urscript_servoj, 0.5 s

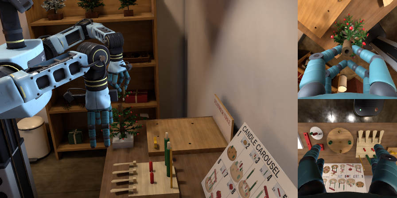R joints 143 79 -126 121 106 -99 -50, 376 -327 356, 0 0 -100, 0 100 0, 112, tips 19 -66 131, 19 66 131, -19 66 131, -19 -66 131. L joints 111 56 -105 123 -80 85 -71, 398 187 292, 2 0 -100, -71 -70 -1, 15, tips 19 15 130, 19 -16 130, -19 -5 127, -19 6 127. Torso joints 785. Base. Camera 489 -1039 752, 3 92 -39, 100 -6 -5
servoj([2.4953, 1.3790, -2.2060, 2.1177, 1.8505, -1.7256, -0.8643]) # right
rq_move(0) # right
set_thumb([0.019, -0.066, 0.131]) # right
set_index([0.019, 0.066, 0.131]) # right
set_middle([-0.019, 0.066, 0.131]) # right
set_ring([-0.019, -0.066, 0.131]) # right
servoj([1.9383, 0.9847, -1.8360, 2.1397, -1.3928, 1.4918, -1.2443]) # left
rq_move(221) # left
set_thumb([0.019, 0.015, 0.130]) # left
set_index([0.019, -0.016, 0.130]) # left
set_middle([-0.019, -0.005, 0.127]) # left
set_ring([-0.019, 0.006, 0.127]) # left
set_torso([0.785])
set_base([0.000, 0.000, 0.0000])

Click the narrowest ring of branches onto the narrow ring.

servoj([2.4953, 1.3791, -2.2060, 2.1187, 1.8496, -1.7254, -0.8637]) # right
servoj([1.9231, 1.0169, -1.8449, 2.2081, -1.4110, 1.4806, -1.2074]) # left
rq_move(254) # left
set_thumb([0.019, 0.001, 0.125]) # left
set_index([0.018, 0.008, 0.119]) # left
set_middle([-0.019, 0.007, 0.120]) # left
set_ring([-0.019, -0.007, 0.120]) # left
set_base([0.000, 0.000, -0.0001])
